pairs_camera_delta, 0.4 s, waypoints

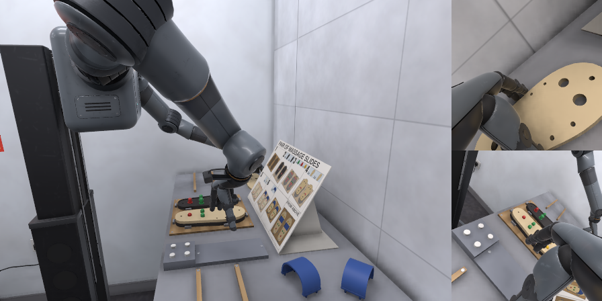R -5 174 671, 4 97 23, -38 -20 90, 96, tips 17 -13 122, 29 107 123, 6 107 125, -13 40 67. L 156 156 1337, 4 97 24, -99 7 -11, 96, tips 17 12 122, 29 -106 124, 6 -107 125, -13 -40 67. Base. Camera 479, -3 -97 -23

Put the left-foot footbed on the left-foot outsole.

R: position x=+0 y=+0 z=+0 thumb thumb_x=+0 thumb_y=-1 thumb_z=+0 index index_x=+0 index_y=+0 index_z=+0 middle middle_x=+0 middle_y=-1 middle_z=+0 ring ring_x=+0 ring_y=+0 ring_z=+0 | L: position x=+0 y=+0 z=+0 rotation rx=+0.0 ry=+0.0 rz=+0.1 grip=-11 thumb thumb_x=+0 thumb_y=-11 thumb_z=+1 index index_x=-1 index_y=+14 index_z=+1 middle middle_x=+0 middle_y=+11 middle_z=+0 ring ring_x=+0 ring_y=+0 ring_z=+0 | base forward=+0 left=+0 turn_left=+0.0
